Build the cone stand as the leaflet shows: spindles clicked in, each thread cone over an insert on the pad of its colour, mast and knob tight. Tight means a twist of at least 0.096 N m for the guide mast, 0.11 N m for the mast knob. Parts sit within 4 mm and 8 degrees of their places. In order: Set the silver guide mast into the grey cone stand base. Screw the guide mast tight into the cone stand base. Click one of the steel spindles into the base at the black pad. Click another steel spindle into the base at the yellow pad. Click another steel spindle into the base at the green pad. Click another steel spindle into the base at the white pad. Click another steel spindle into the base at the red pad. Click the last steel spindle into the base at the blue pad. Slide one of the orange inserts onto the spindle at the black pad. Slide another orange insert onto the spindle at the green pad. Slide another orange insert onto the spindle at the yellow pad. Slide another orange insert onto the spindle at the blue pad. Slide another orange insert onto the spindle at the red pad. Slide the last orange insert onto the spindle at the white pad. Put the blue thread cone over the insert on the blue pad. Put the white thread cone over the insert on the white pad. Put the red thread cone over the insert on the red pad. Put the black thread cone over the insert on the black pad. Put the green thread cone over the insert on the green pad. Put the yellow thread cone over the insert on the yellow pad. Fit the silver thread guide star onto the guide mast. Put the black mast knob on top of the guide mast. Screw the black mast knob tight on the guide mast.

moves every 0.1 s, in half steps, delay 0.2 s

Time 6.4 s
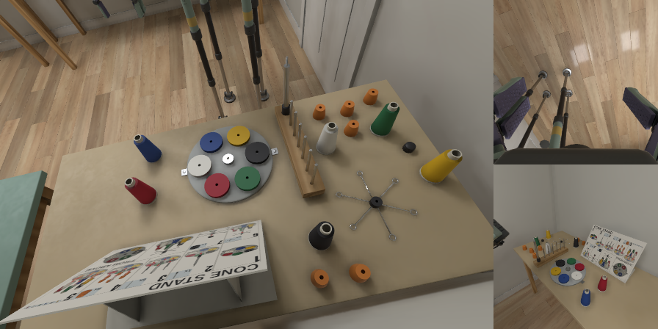C560 R387602459500600500401500513120e469561428

hold
B503502503
B512506509
B524512518
B536518527
B545524535
B552527540
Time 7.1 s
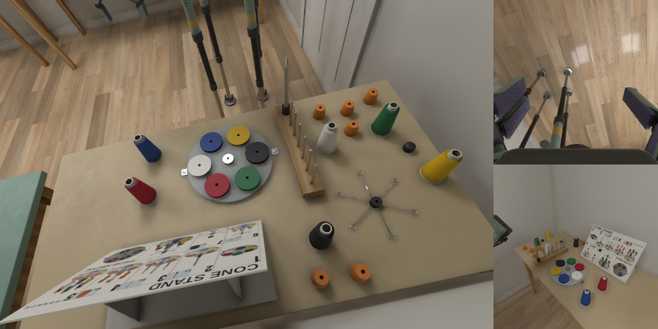C560 R395602447500600500400500509120e479561420

B556530543
B557530545
B555529543
B552528541
B545524535
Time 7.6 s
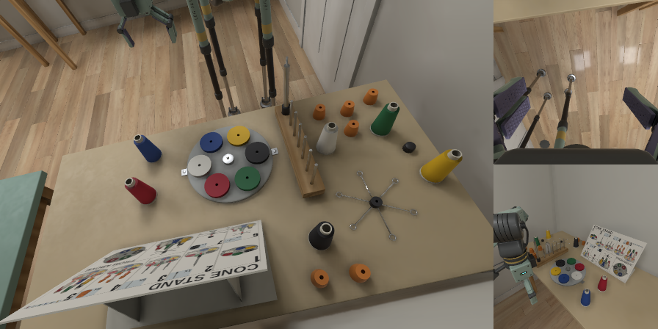C560 R427602409500600500400500493120e514561395

B536519529
B526514521
B514507511
hold
hold
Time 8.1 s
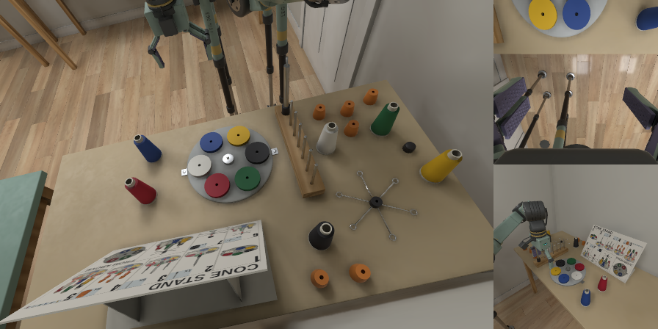C560 R449602388499600500401500484120e537561383

hold
hold
hold
hold
R523496494500480500500
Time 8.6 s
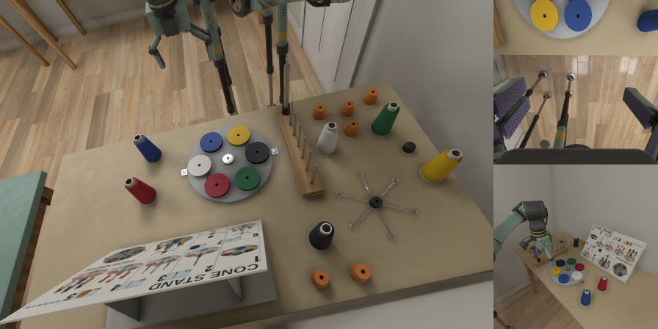C560 R449602389500600500401500484120e537561384

R551494488500458500488
R579490483502438501500
R594488480502426501463
R604490478500418500500
R605490481501418498460
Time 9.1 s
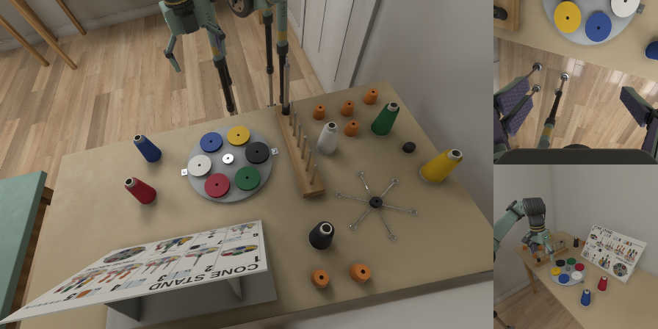C560 R464600385499600501417500445107e551560396

R606490479501416498460
R604490478500416500460e555488606
R607492482500414500460
R606494488501416498467
R604500496501418498500
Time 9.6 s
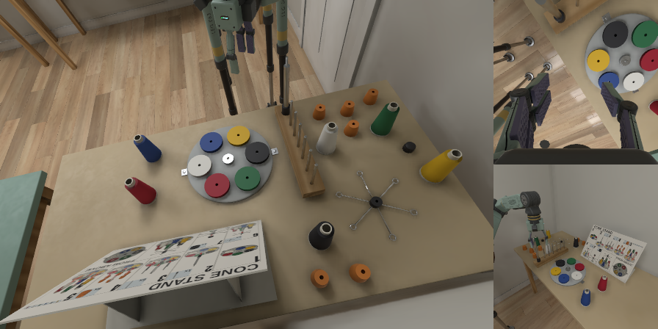C560 R491597380498600500479500402062e569559423

R597504501499424497500
R579506505500440496500
R554504504502458496500
R526502502501478498500
R509502500
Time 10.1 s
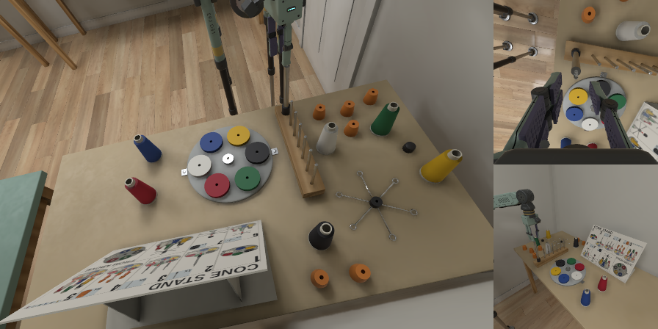C560 R514598380499600500539500408038e574558444

hold
hold
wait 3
R497500501
hold
hold
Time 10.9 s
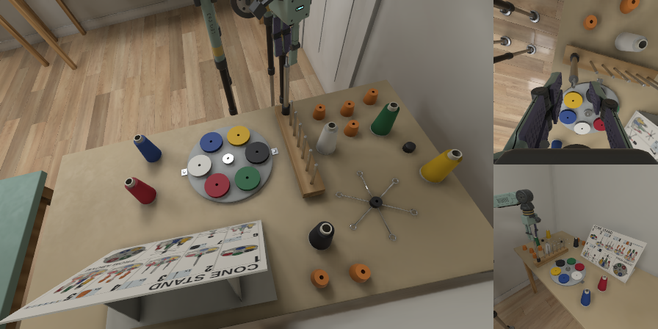C560 R515598380500600500541500409038e574558445

hold
R503524504
R504548505
R504560505
R503560504
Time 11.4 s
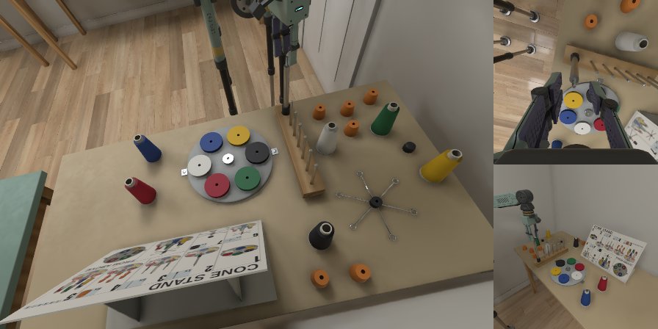C560 R515602381500600500541500409038e575560446

R499554502e508516506
R500542500
R500524500
hold
hold
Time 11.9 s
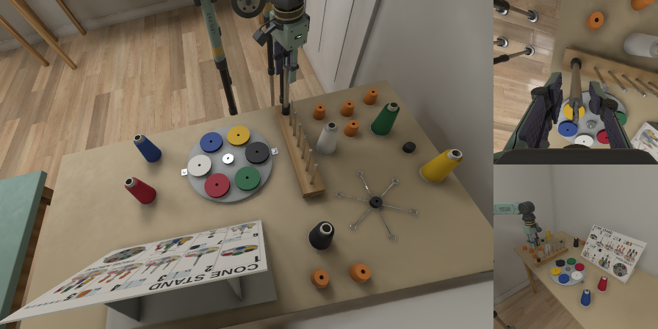C560 R515615381500600500541500409038e577564446

R500498500500500500462
R500500500
hold
hold
hold
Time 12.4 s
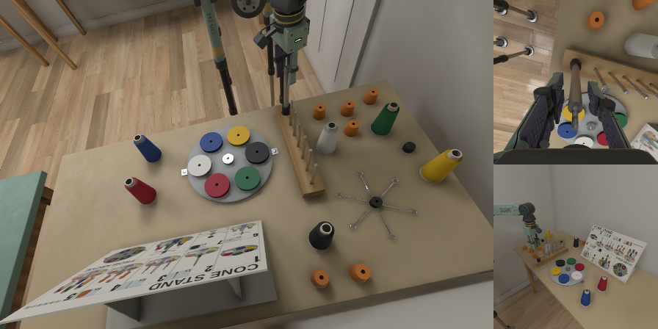C560 R515616381500600500541500409026e577564446

hold
hold
hold
hold
hold
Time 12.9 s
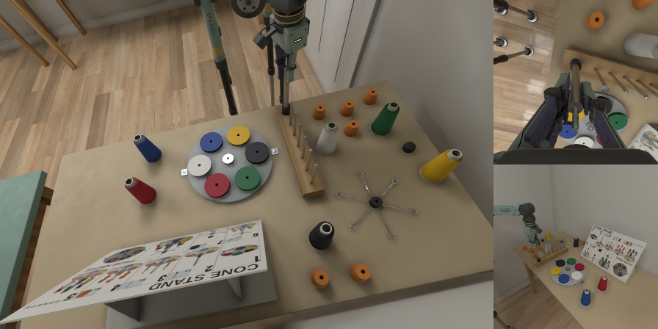C560 R515616381500600500541500409015e577564446

R500478500
R500454500
R500430500
R498416499500496500500
R486408488500478500500
R468408474500458500500e470448462
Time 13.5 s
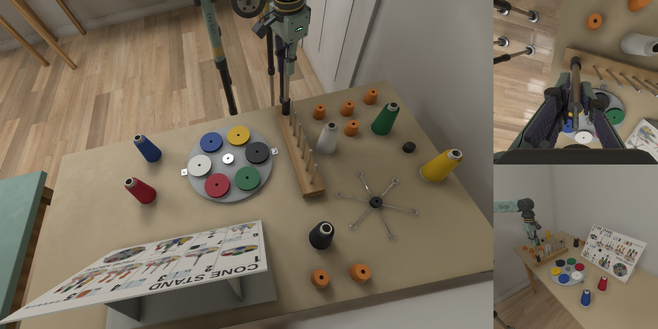C560 R515605381500600500542500409015e575559447

R446426456500438500500e467460426
R430444443500422500500e464478397
R421464436500416500500e456482391
R413476429498414499500e448488389
R409492428498414499500e445502385
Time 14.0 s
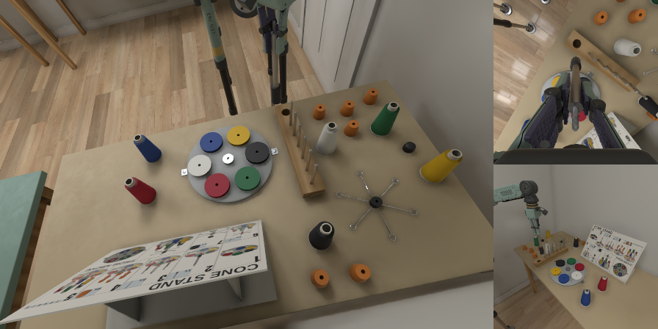C560 R503585371500600501580501440015e565550427

R411506428498416499500e442512391
R411520428497414501500e439514400
R415534430497414501500e440516417
R424550438497418501500e446518431
R432564444499422502500e454534433
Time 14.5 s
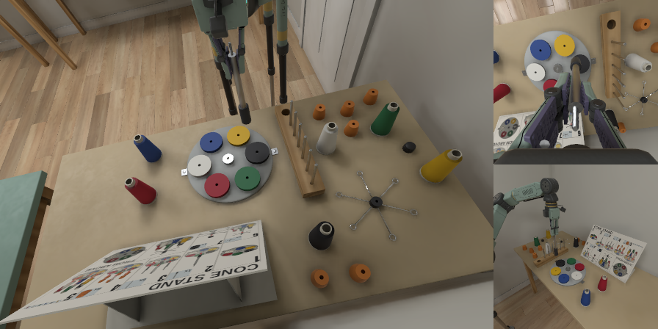C560 R480586352500600501599500513015e549551400

R451572461499438502500e472538449
R474570477499460502500e490532472
R491552491498480499500
R499536497
R499518502
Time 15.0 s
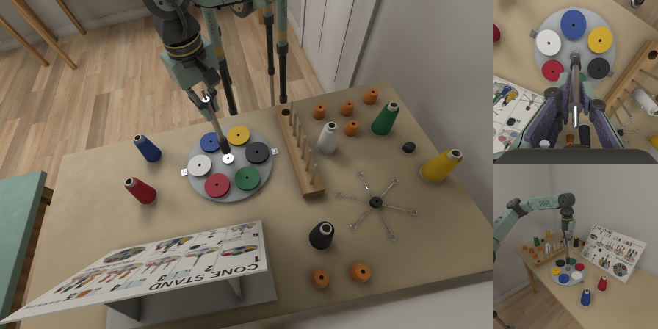C560 R467602342500600500578500563015e542558389

R502506501
hold
hold
R497500505
R495502509
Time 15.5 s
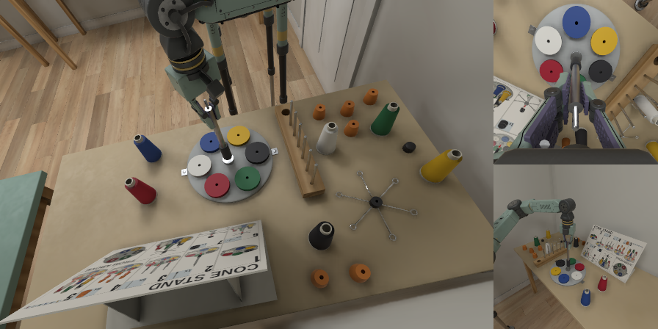C560 R466606342500600500577500564015e542559389

R496504507
R499506502
R500508500
R500510500
R500516500
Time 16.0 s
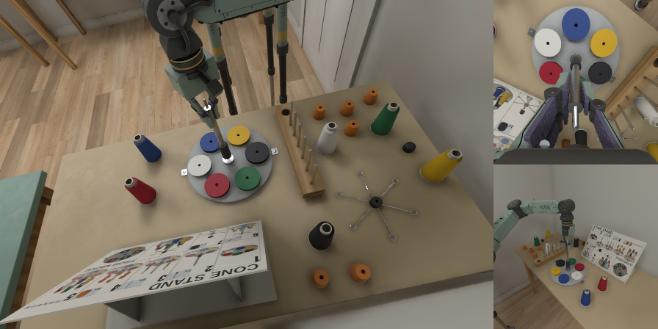C560 R466607343500600500577500564015e542559389

R500520500
R500514500
hold
hold
R500504500500548500500
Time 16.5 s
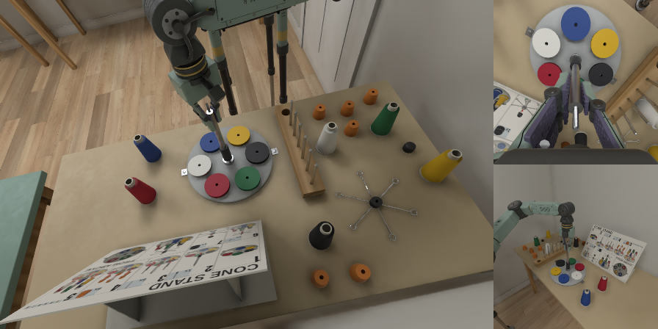C560 R466610343500600500577500564015e543560388

R502502501500594500500
R502502501502616501500
R502502501502618501500
R503502499500618500500
R503502499500618500500e504512497
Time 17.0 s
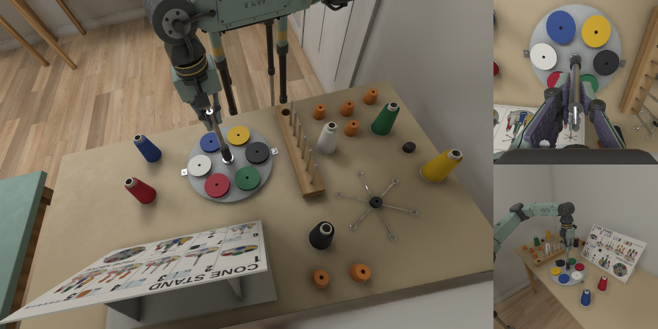C560 R466610343500600500600500506015e544567386

R503502499500618500500
R503502499500618500500e501496503
R501502498500616500500
R501502498501614498500e499492502
R501502498501618498500e498498499
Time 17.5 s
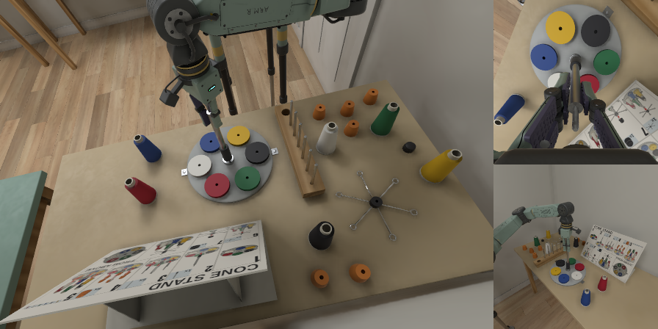C560 R467610343499600500553500415015e544570385

R501502498500620500500e501494503
R502502496500616500500e500500500
R501502498500616500500
R501502498500614500500e498500499
R499502497500616500500
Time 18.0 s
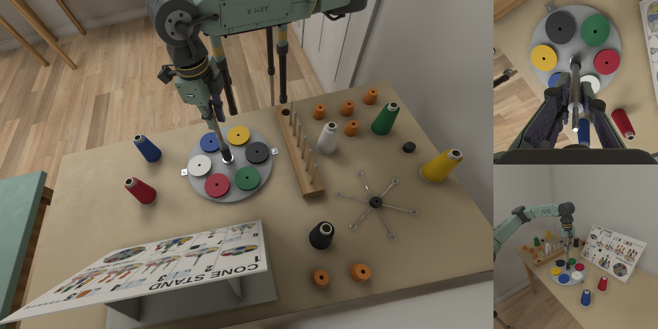C560 R467610342500600500451500413015e544570385

R499502497498618499500e499492502
R499502497498616499500e498498499
R499502497500618500500e499506497
R499502497500618500500e498500499
R498502499500616500500
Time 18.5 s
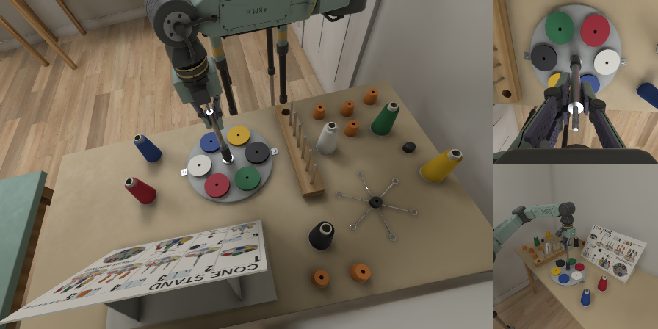C560 R466610342500600500400500499015e543570384

R498502499498610499500e499516493
R501502498500568500500
R501502498
hold
hold
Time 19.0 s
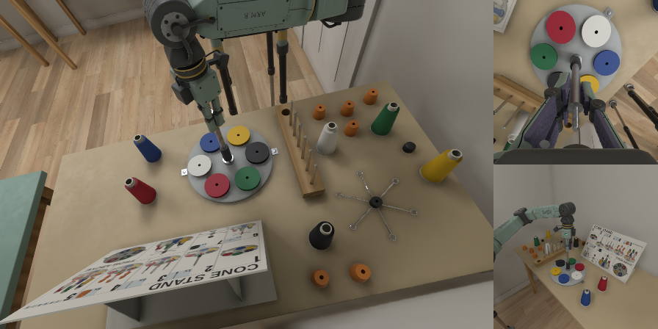C560 R466610342500600501433500574015e543572383

R501504498500500500510
hold
hold
hold
hold
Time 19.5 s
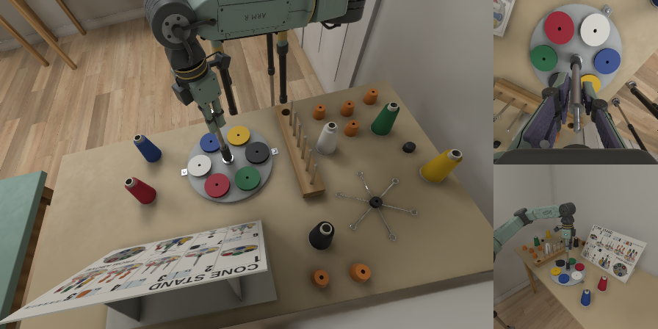C560 R466611342500600501433499574025e543572383

hold
R500498500498474499500
R500498500498428499500
R500500500500394500500
R500500500499380502500
R500500500499378502500
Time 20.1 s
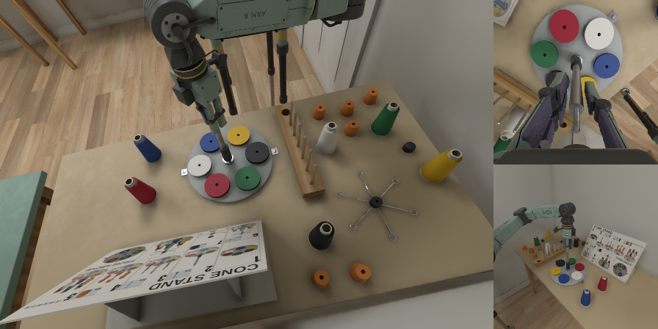C560 R466610342500600500413500549025e543569384

R500500500500380500500e499456520
R500500500500380500500e497468514
R500498500500380500500e499488506
R502500501500382500500e502502501
R502500501500382500500e502502501
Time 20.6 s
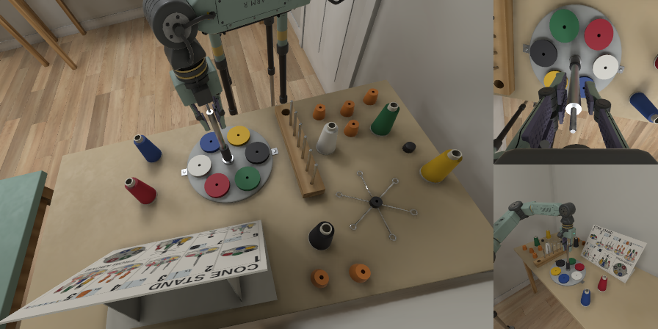C560 R466610342500600500417500445025e543561388

R500500500500384500500e502502501
R500500500500380500500e502500501
R500500500500378500500e503502499
R500500500500378500500e502500501
R500500500500380500500e502502501
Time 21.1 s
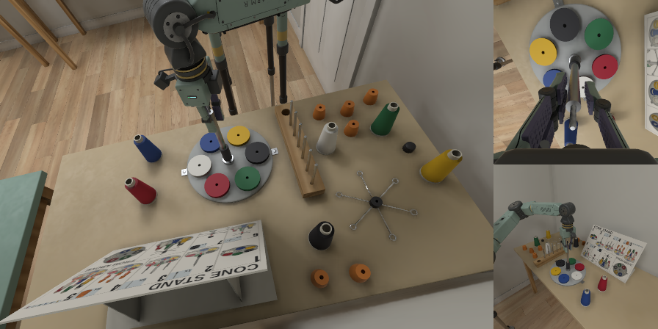C560 R466610342500600500509500400025e543561388

R502500501500382500500e502502501
R502500501500382500500e502500501
R499500502500380500500e502500501
R499500502500384500500e500500500
R500500500500382500500e501496503
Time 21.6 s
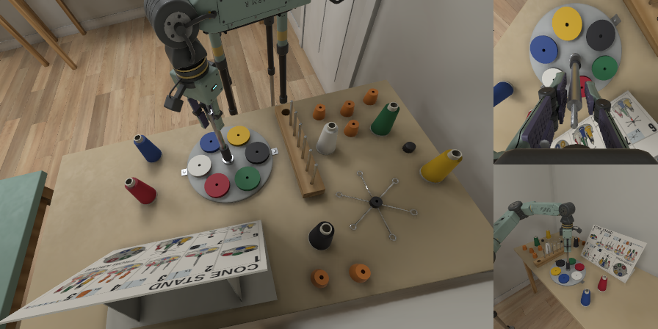C560 R466610342500600500593500463025e543561388

R500500500500378500500e500500500
R500500500500380500500e500500500
R500502500500382500500e500500500
R502500501500382500500e499496502
R502500501500382500500e498490504
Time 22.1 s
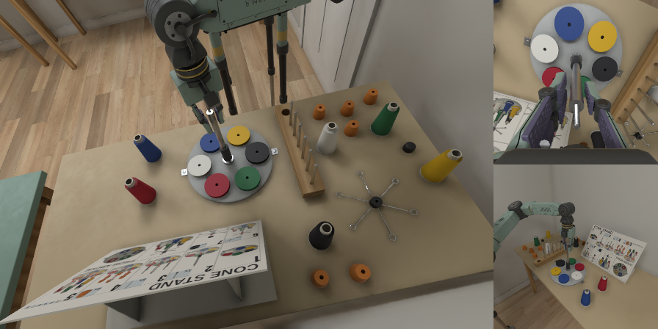C560 R466610342500600500576500565025e544561388

R500500500500382500500e500498500
R500500500500406500475
R499500502500452500500
hold
hold
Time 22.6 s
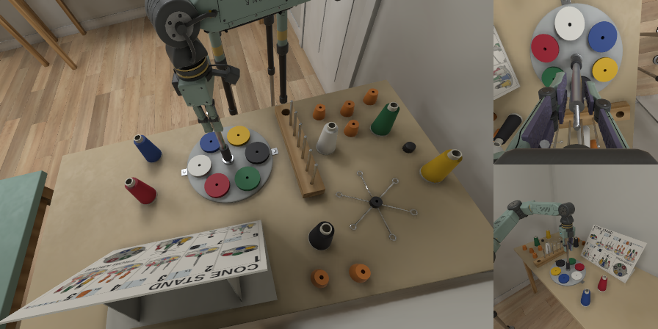C560 R467611342500600500492500600021e543559389

hold
hold
R499500497500528500500
R499500497500574500500e501532485
R499500497500608500500
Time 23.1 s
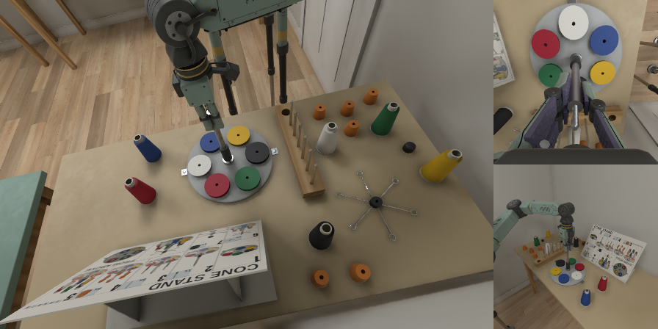C560 R466610343500600500492500600014e543559389

R499500497500620500500
R500500500500622500500
R500500500500622500500
R500500500500622500500e500512496
R500500500500620500500
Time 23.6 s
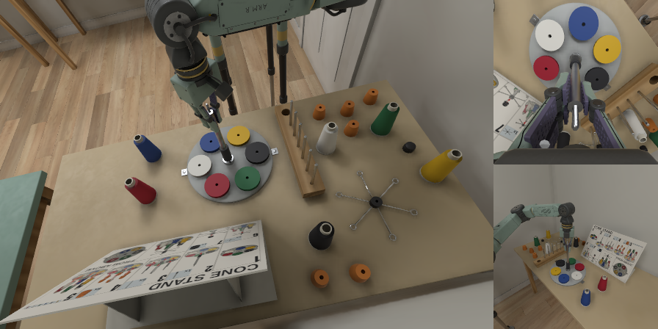C560 R467610343500600500578500563014e544569385

R500500500500620500500e501494503
R500500500502620501500
R500500500500620500500e501494503
R500500500500624500500e498500499
R500500500500620500500e499496502
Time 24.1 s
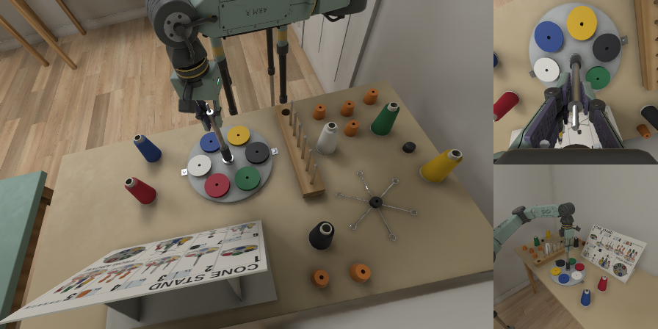C560 R466611342500600500591500460014e544570385

R500500500500618500500e498500499
R502500501500620500500e499504497
R502500501500622500500e498498499
R500500500500620500500
R502500501500620500500e499494502
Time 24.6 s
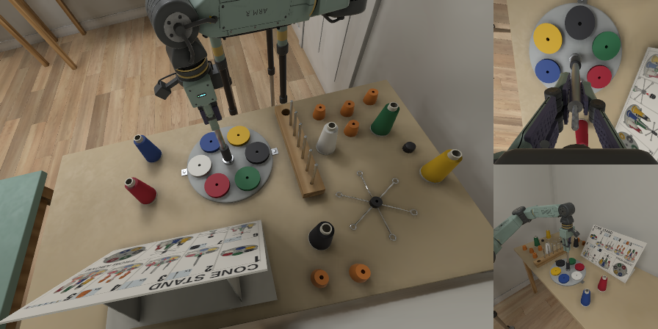C560 R466611343500600500506500400014e544570385

R503500499500618500500
R503500499500618500500e499494502
R501500498500622500500e499496502
R501500498498620499500e499496502
R501500498498620499500e500498500
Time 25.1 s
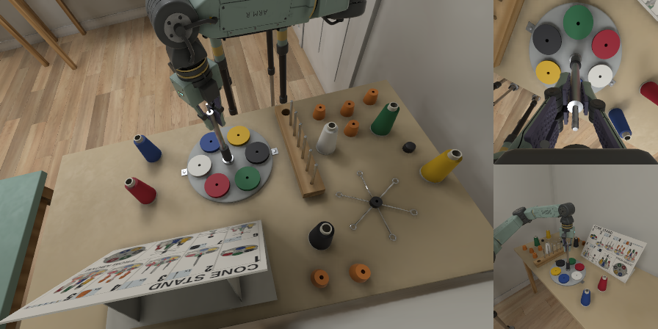C560 R466611343499600501414500449014e544569385

R501500498498620499500
R501500498500620500500e499506497
R501500498500622500500e500500500
R501500498500592500500
R501500498500550500500
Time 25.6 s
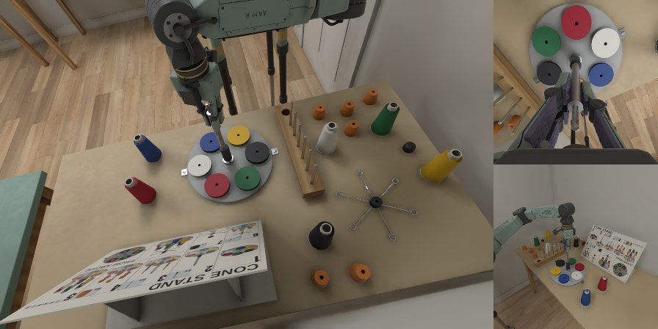C560 R466611343500600501415500553014e544570384

hold
hold
R501500498499500502511
hold
R501500498500498500500
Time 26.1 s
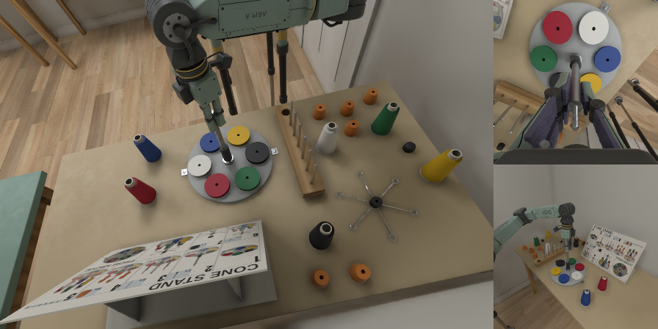C560 R466611343500600501437500577014e544571384

hold
R500500500500492500500
R500500500500452500500
R500500500500408500500
R500500500500386500500e500458518
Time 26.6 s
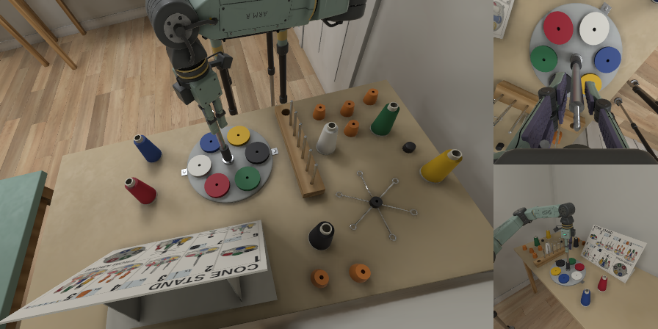C560 R467611342500600500432500573025e544570384

R500500500500382500500
R500498500500384500500
R500500500500382500500e499476511
R500500500500382500500e500490504
R500500500500380500500e502510496
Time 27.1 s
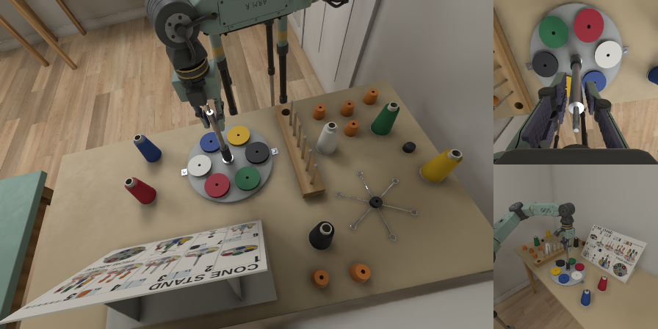C560 R467611342500600500402500480025e543561388

R500500500500382500500
R500500500500380500500e500500500
R500500500500382500500e500498500
R500500500500380500500e500510496
R500500500500382500500e500500500
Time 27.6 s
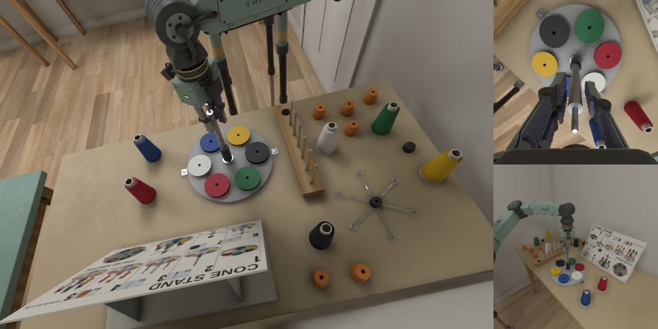C560 R466611342500600500473500404025e544561388

R500500500500382500500e500500500
R500500500500380500500e499494502
R500500500500382500500e502510496
R500500500500380500500
R500500500500382500500e499504497
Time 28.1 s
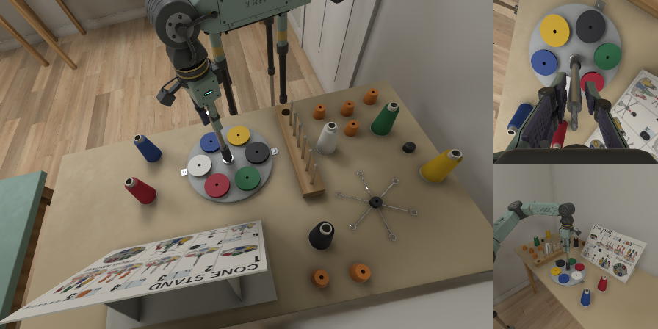C560 R466611342500600500572500431025e544561388

R500500500500382500500e500500500
R499500502500382500500e499506497
R502500501501380498500e499494502
R500500500500382500500e499494502
R500500500500382500500e499494502
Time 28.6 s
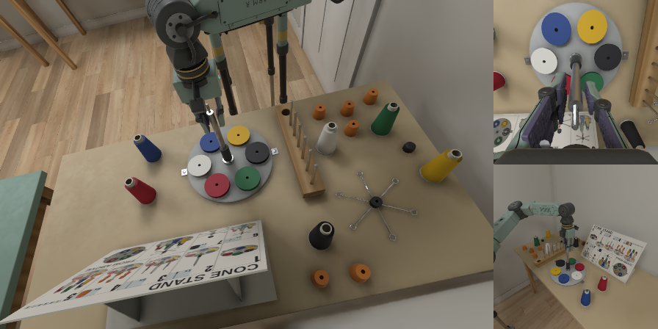C560 R466611343500600500595500531025e544561388

R500500500500380500500e500510496
R500500500500380500500e500500500
R500500500500388500475
R500500500500430500500
R500500500500472500500
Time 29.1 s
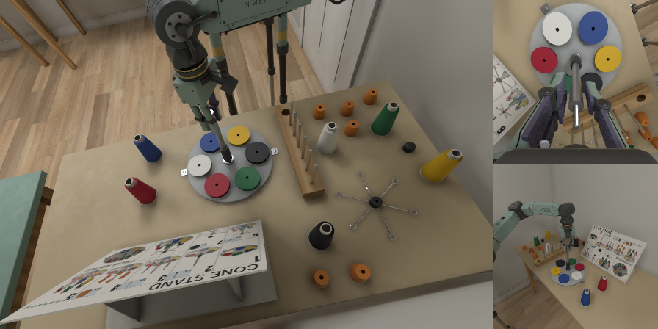C560 R466611342500600500518500598025e543559389

R500500500
hold
hold
R501500498500510500500
R501500498500550500500
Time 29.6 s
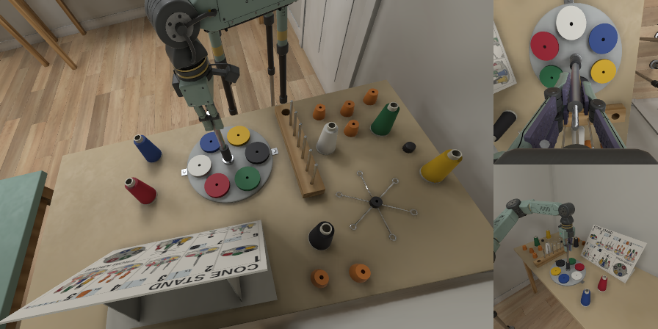C560 R466611343500600500496500600014e543558390

R501500498500592500500e504536484
R499500497500614500500
R499500497500618500500
R500500500499618502500
R500500500499618502500
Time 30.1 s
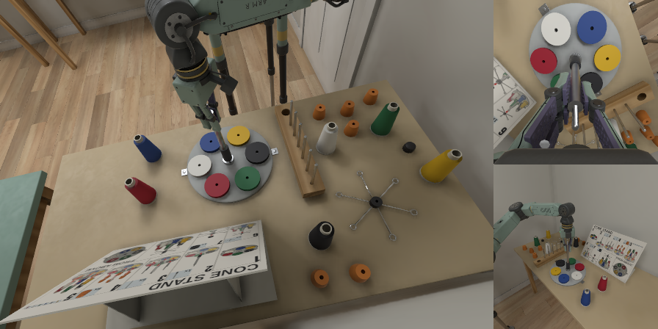C560 R466611343500600501558499581014e544565386

R500500500500622500500e500512496
R500500500500618500500
R500500500500620500500e501494503
R500500500500620500500
R500500500500618500500e502500501
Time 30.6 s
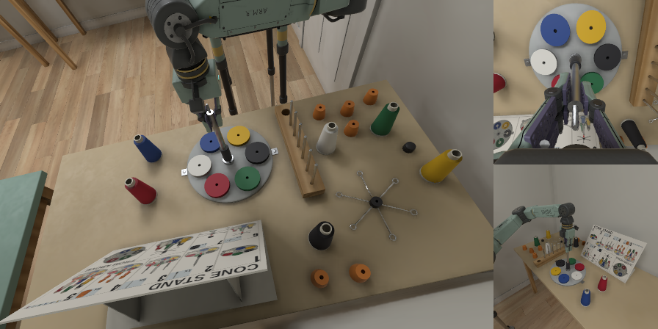C560 R466611343500600500599500486014e544569385

R500500500500620500500e500500500
R500500500500620500500e501506498
R500500500500618500500e503496504
R500500500500620500500
R500500500500620500500e501494503
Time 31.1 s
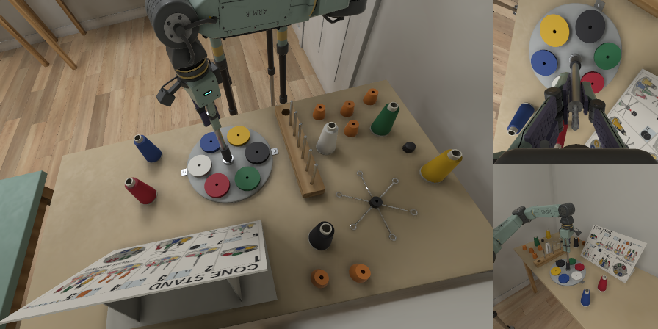C560 R466611343500600500535500406014e544570385

R500500500500620500500e500500500
R502500501500620500500e501496503
R501500498500620500500e500500500
R501500498500618500500e500500500
R501500498500618500500e498498499
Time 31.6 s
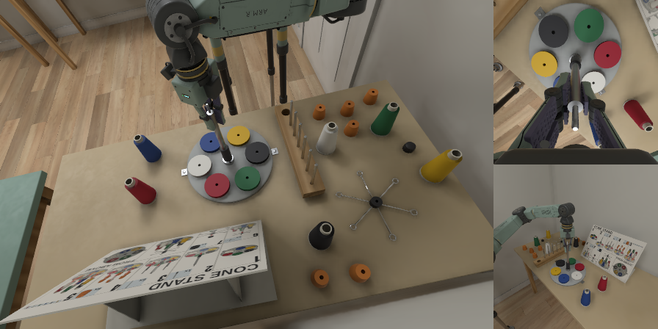C560 R466611343499600500433500426014e544569385

R501500498500622500500e499504497
R501500498498618499500e501494503
R501500498498618499500
R501502498498620499500e501518494
R501502498500608500500
